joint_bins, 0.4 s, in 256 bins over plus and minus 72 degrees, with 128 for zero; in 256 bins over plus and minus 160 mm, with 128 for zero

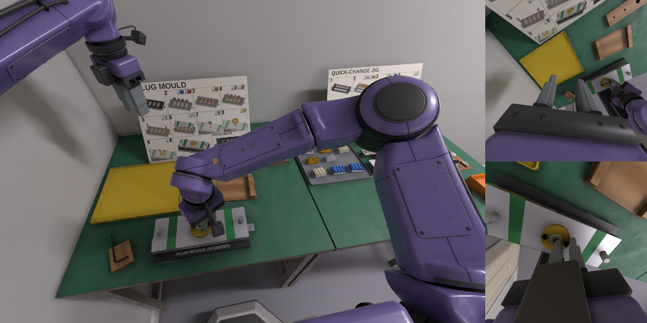R joints 118 9 66 108 92 77 -147, 373 43 87, 0 0 -100, 53 -85 0, 16. L joints 125 21 66 55 -13 -126 -146, 599 181 321, 0 0 -100, -65 -76 0, 38. Torso joints 682. Base. Camera 128 -13 596, 66 -11 -74, -17 -99 0

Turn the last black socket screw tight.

128 128 128 128 128 128 115 43 128 128 128 128 128 128 128 102 128 128 128 128
